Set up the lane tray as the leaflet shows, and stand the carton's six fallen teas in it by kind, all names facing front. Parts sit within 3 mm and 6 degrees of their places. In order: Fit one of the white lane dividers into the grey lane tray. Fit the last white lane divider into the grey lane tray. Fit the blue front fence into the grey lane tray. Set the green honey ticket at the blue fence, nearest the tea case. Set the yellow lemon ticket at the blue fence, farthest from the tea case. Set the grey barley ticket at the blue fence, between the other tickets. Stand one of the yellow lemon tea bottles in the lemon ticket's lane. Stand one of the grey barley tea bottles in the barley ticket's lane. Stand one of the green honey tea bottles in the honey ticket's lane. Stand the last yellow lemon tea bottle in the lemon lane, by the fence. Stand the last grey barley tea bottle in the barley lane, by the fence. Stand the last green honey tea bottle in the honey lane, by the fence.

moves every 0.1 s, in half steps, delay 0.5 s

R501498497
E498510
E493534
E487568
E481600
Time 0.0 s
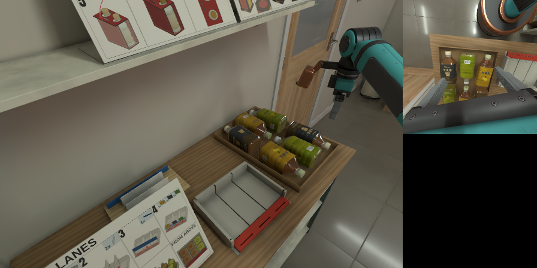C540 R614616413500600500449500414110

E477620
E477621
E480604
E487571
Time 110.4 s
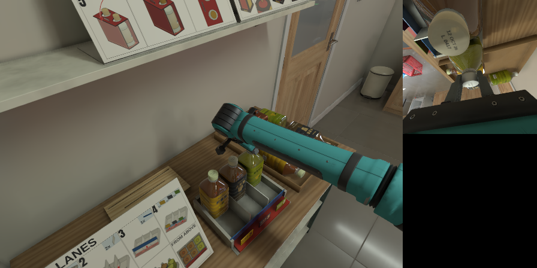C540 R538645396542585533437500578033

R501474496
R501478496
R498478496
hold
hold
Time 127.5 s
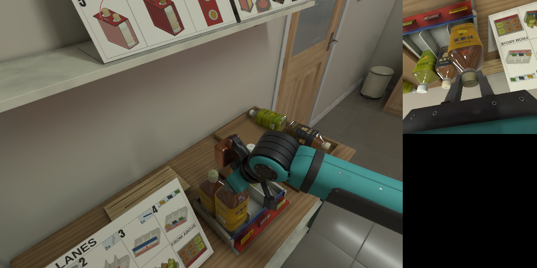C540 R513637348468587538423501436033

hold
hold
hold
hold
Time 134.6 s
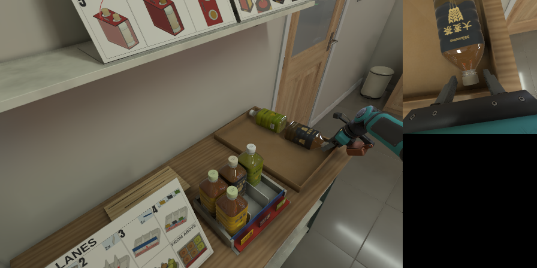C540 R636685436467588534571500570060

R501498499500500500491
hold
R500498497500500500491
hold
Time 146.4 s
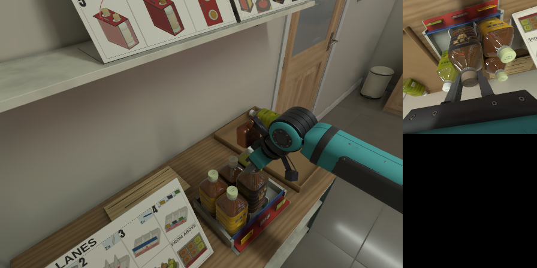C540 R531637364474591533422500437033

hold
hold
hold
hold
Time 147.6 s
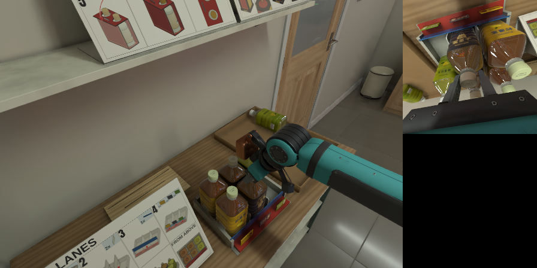C540 R531646364474591533422500437040

R501494498
R501488498
R501480498
R501476498
R503474497
R503478497
R503480497
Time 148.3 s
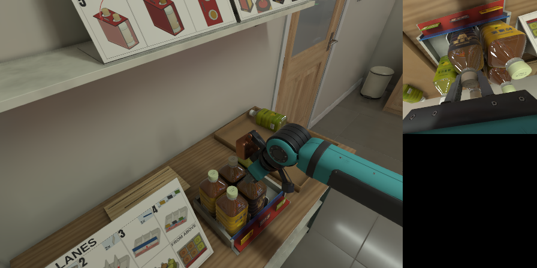C540 R531646364474591533422500437033

hold
hold
hold
hold
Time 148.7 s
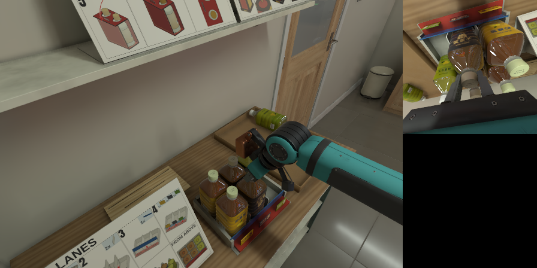C540 R531643364474591533422500437033

hold
R503494500
R503500500
R503506500
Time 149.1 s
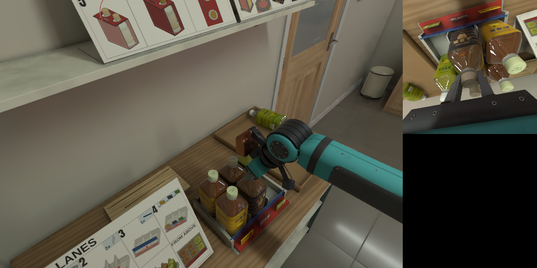C540 R531642364474591533422500437033

R501508498
R501508498
R501506498
R501508498500500500515
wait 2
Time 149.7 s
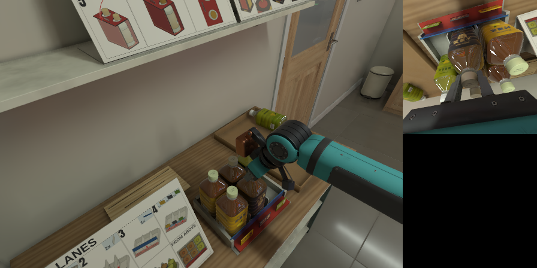C540 R531644364474591533422500437033

hold
hold
hold
R504492495
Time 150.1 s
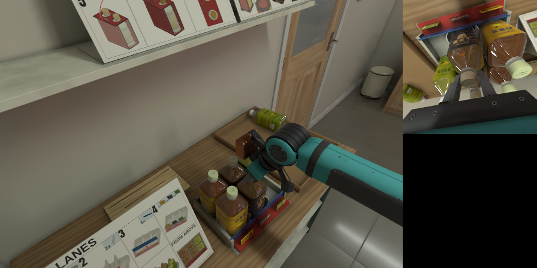C540 R531645364474591533422500437048

R507480495500500500512
R510458498
R511438509
R516430538
R519434569502498501500
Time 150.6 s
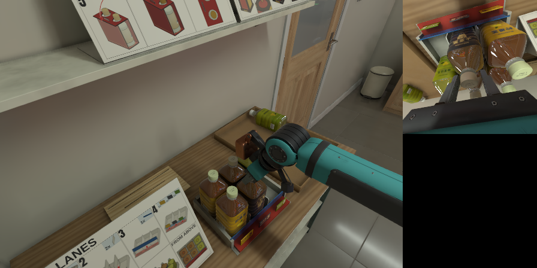C540 R531646364474591533422500437048

R526452608
R530468635502496501500
R534484654
R534492663
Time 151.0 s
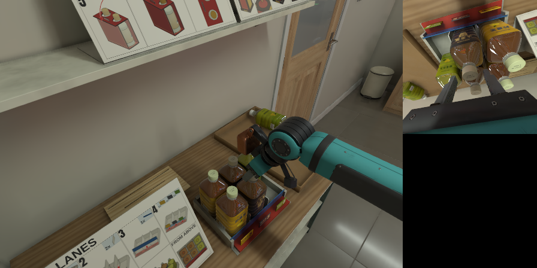C540 R533638365474591533422500437060

R535496664502498501500
R534496665503496500500
R534498665
R534498663503496500500
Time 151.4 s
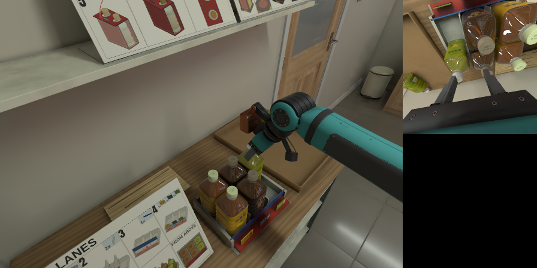C540 R537631385473591532423500436060

R534498662
R533498662502498501500
R534498664503498500500
R533498664504496501500
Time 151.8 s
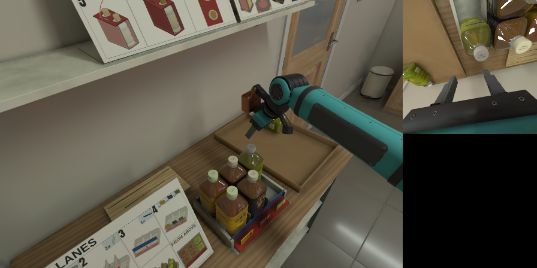C540 R542631412472591532425500434060

R533498661
R533496660
R533496661501498501500
R532500660501496501500
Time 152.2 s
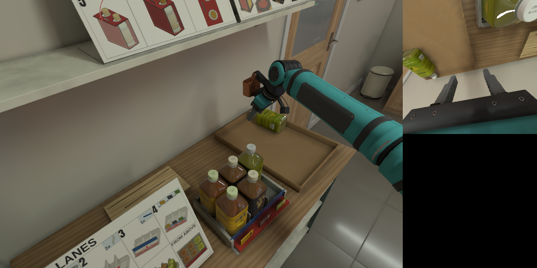C540 R547631439471590532426500433060

R531512655
R528530645
R526558630503498500500
R522586616
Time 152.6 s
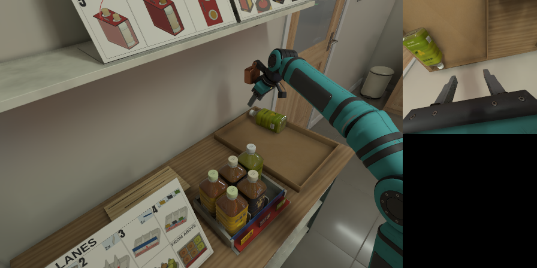C540 R552631465470590532427500432060

R520610603501498501500
R521622593501498501500
R518622585
R516614575
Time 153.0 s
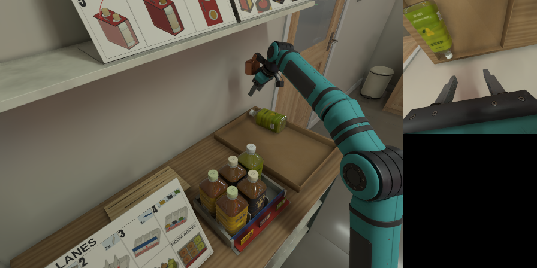C540 R557635490469590532428500431060

R513588558
R510560541503498500500
R507532521
hold
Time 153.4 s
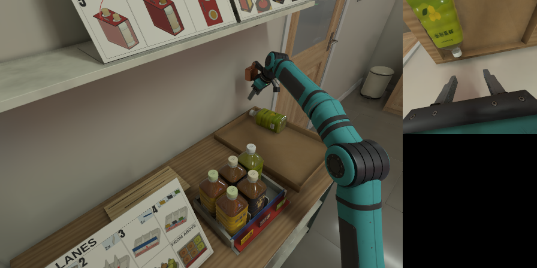C540 R560654507468589532429500430060

R500502500500500500500
hold
hold
hold
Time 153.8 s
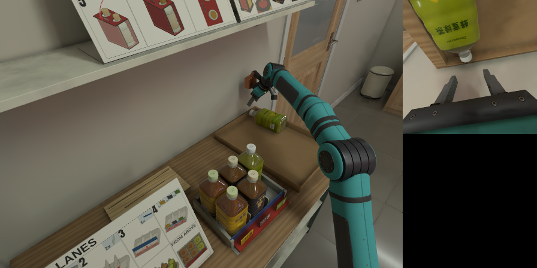C540 R562667515468589532429500429060

hold
hold
R501494496
hold
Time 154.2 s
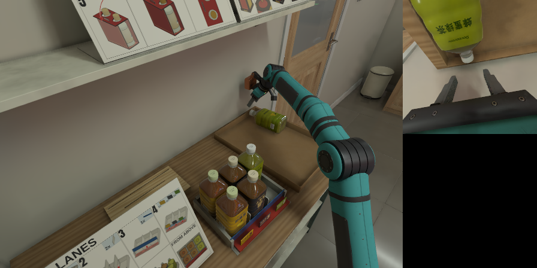C540 R562668515468589532429500429060

hold
R500506497
R500518497
R500542497
R500560497
R500574497500498500500
R500576497
R500564497
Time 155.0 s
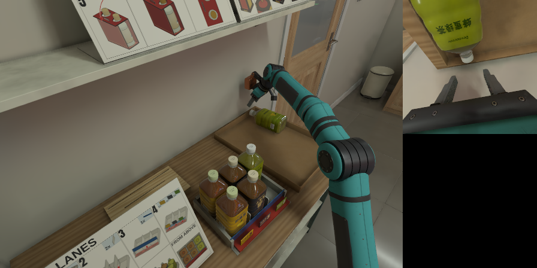C540 R562668515468589532429500429060

R500546497
R501524496
hold
hold
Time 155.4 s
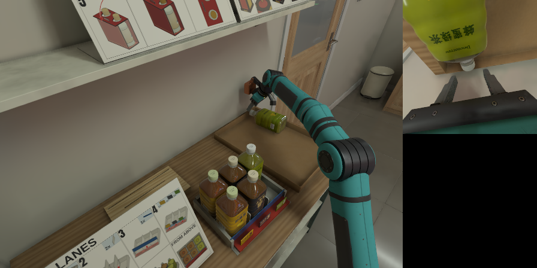C540 R562678515468589532430500429060

R500498497500500500491
hold
R500498497500500500491
hold
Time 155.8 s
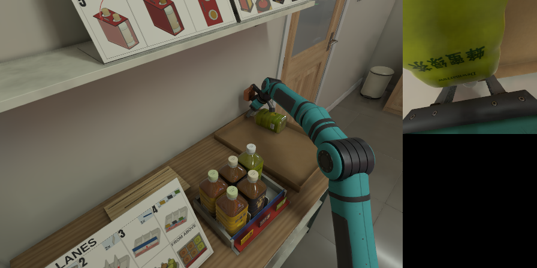C540 R562686515468589532430500428060

R501496499501500501491
hold
R501496499500500500491
hold
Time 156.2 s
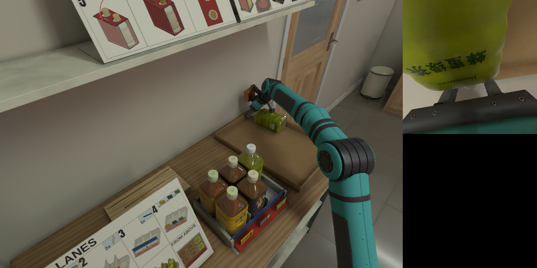C540 R562686515468589531430500429043

hold
hold
R500490497
R500480497
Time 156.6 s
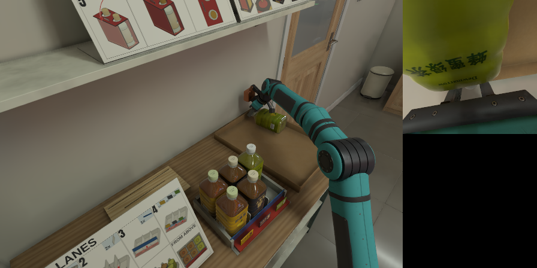C540 R562686515467589532430500429034

R500462497
R501442496
R503422494
R504402493
R509390489500500497500
R514380483499500496500
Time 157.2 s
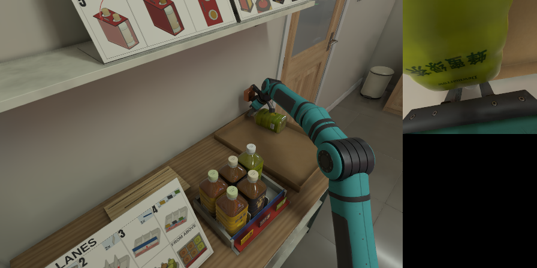C540 R562685515467589532430500429034

R524380473496500496500
R534384464494500494500
R547398451494500494500
R557412441494500494500
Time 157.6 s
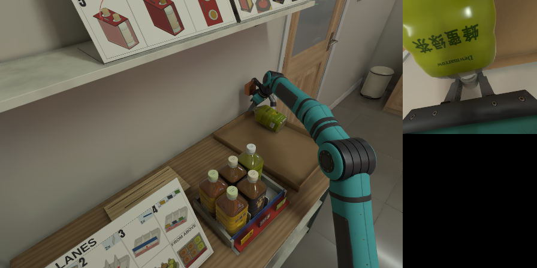C540 R562672515467589532430500428034

R569434430493500493500
R576454423493500493500
R577472422493500493500
R573482426493500493500
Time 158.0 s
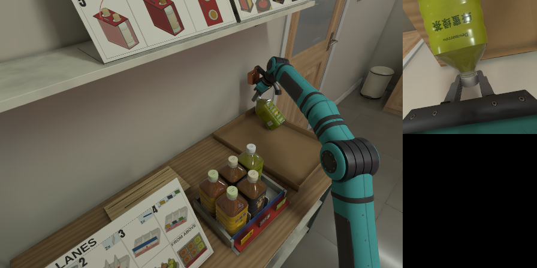C540 R567655510470591530430500428034

R562484437493500493500
R549476450
R533446465
R522410476497500497500
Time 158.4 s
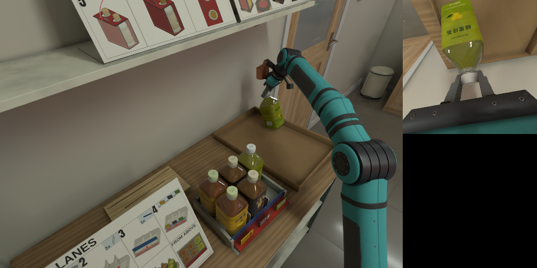C540 R578647499472592527430500428034

R511382486
R506370492
R503386494
R501412496
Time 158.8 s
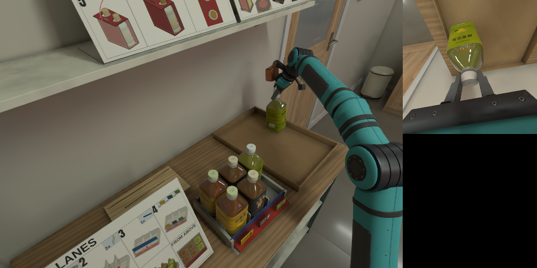C540 R587645491475594525430500428034

R501448496
hold
R501484496
hold
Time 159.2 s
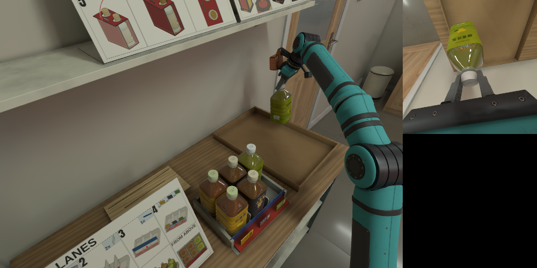C540 R588627490475594524430500428033

hold
hold
R502492482
R502492462
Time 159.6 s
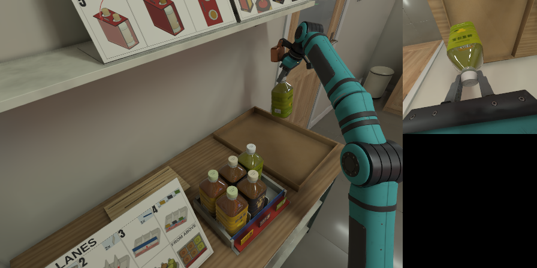C540 R588621490475594524430500428033

R504490427501502501500
R504490395503504503500
R506490366504504504500
R506492344504504504500
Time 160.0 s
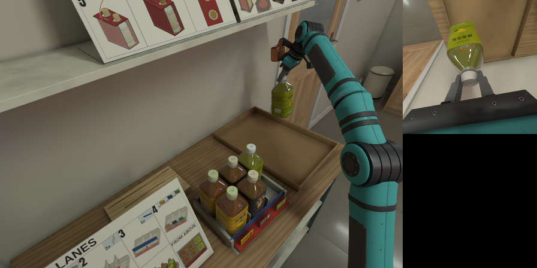C540 R588621489475594524430500428033

R507494335504504504500
R506494332503506503500
R504494333503506503500
R498492335504506504500
